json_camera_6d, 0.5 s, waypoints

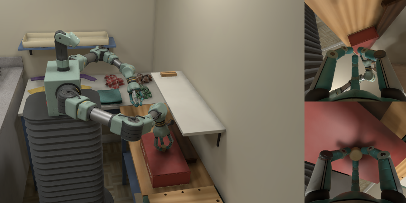R 63 251 1677, 13 86 49, 22 46 -86, 30, tips 0 -22 146, 20 13 146, -20 12 146. L -91 18 1959, 28 93 -23, 89 -16 43, 14, tips 0 15 147, 13 -7 147, -13 -8 146. Base. Camera 1156, 4 -87 -49
{"right": {"position": [0.063, 0.251, 1.677], "rotation": [0.967, -0.222, 0.128, 0.220, 0.461, -0.860], "gripper": 0.030, "thumb": [0.000, -0.022, 0.146], "index": [0.020, 0.013, 0.146], "middle": [-0.020, 0.012, 0.146]}, "left": {"position": [-0.091, 0.018, 1.959], "rotation": [-0.364, 0.321, 0.874, 0.888, -0.163, 0.430], "gripper": 0.014, "thumb": [0.000, 0.015, 0.147], "index": [0.013, -0.007, 0.147], "middle": [-0.013, -0.008, 0.146]}, "base": [0.000, 0.000, 0.000]}

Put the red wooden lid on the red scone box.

{"right": {"position": [0.063, 0.252, 1.677], "rotation": [0.967, -0.220, 0.128, 0.219, 0.462, -0.859], "gripper": 0.069, "thumb": [0.000, -0.041, 0.147], "index": [0.037, 0.022, 0.147], "middle": [-0.037, 0.021, 0.146]}, "left": {"position": [-0.091, 0.018, 1.959], "rotation": [-0.365, 0.321, 0.874, 0.888, -0.162, 0.430], "gripper": 0.014, "thumb": [0.000, 0.016, 0.147], "index": [0.013, -0.007, 0.147], "middle": [-0.014, -0.008, 0.146]}, "base": [0.000, 0.000, -0.001]}
